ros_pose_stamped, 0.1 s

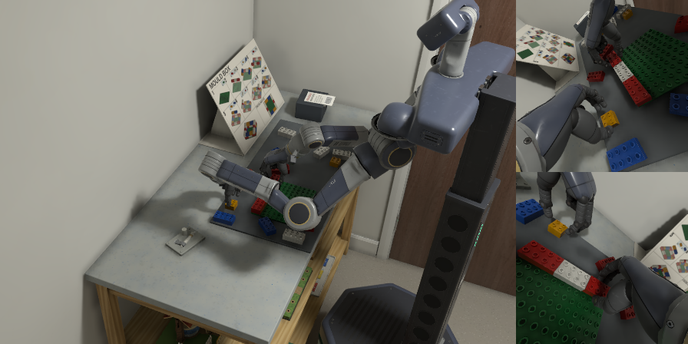R 487 130 38, 0 2 -100, 98 19 0, 26, tips 16 26 124, 23 66 125, 5 66 125, -10 43 56, -22 42 51. L 539 296 50, 0 0 -100, -24 97 0, 38, tips 15 -20 125, 24 -74 126, 6 -74 125, -10 -40 66, -21 -39 59. Base. Camera -300 1441 1269, 43 -66 -62, -83 -56 3
right_pose: {position: {x: 0.4871, y: 0.1300, z: 0.0382}, orientation: {x: -0.637, y: -0.771, z: -0.007, w: 0.007}}
right_gripper: {position: 0.0256}
right_thumb: {thumb_x: 0.0155, thumb_y: 0.0257, thumb_z: 0.1243}
right_index: {index_x: 0.0234, index_y: 0.0661, index_z: 0.1255}
right_middle: {middle_x: 0.0055, middle_y: 0.0664, middle_z: 0.1251}
right_ring: {ring_x: -0.0101, ring_y: 0.0426, ring_z: 0.0556}
right_little: {little_x: -0.0220, little_y: 0.0420, little_z: 0.0510}
left_pose: {position: {x: 0.5393, y: 0.2962, z: 0.0496}, orientation: {x: -0.120, y: 0.993, z: 0.002, w: 0.000}}
left_gripper: {position: 0.0384}
left_thumb: {thumb_x: 0.0151, thumb_y: -0.0202, thumb_z: 0.1247}
left_index: {index_x: 0.0237, index_y: -0.0735, index_z: 0.1256}
left_middle: {middle_x: 0.0063, middle_y: -0.0736, middle_z: 0.1252}
left_ring: {ring_x: -0.0096, ring_y: -0.0400, ring_z: 0.0663}
left_little: {little_x: -0.0211, little_y: -0.0390, little_z: 0.0593}
base: {forward: 0.0000, left: 0.0000, turn_left: 0.000}

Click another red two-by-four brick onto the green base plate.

right_pose: {position: {x: 0.4889, y: 0.1296, z: 0.0356}, orientation: {x: -0.638, y: -0.770, z: -0.007, w: 0.006}}
right_gripper: {position: 0.0107}
right_thumb: {thumb_x: 0.0198, thumb_y: 0.0552, thumb_z: 0.1141}
right_index: {index_x: 0.0215, index_y: 0.0505, index_z: 0.1205}
right_middle: {middle_x: 0.0051, middle_y: 0.0523, middle_z: 0.1193}
right_ring: {ring_x: -0.0105, ring_y: 0.0420, ring_z: 0.0560}
right_little: {little_x: -0.0216, little_y: 0.0420, little_z: 0.0512}
left_pose: {position: {x: 0.5403, y: 0.2963, z: 0.0491}, orientation: {x: -0.119, y: 0.993, z: 0.002, w: 0.000}}
left_gripper: {position: 0.0386}
left_thumb: {thumb_x: 0.0150, thumb_y: -0.0196, thumb_z: 0.1252}
left_index: {index_x: 0.0235, index_y: -0.0733, index_z: 0.1257}
left_middle: {middle_x: 0.0061, middle_y: -0.0739, middle_z: 0.1257}
left_little: {little_x: -0.0208, little_y: -0.0389, little_z: 0.0593}
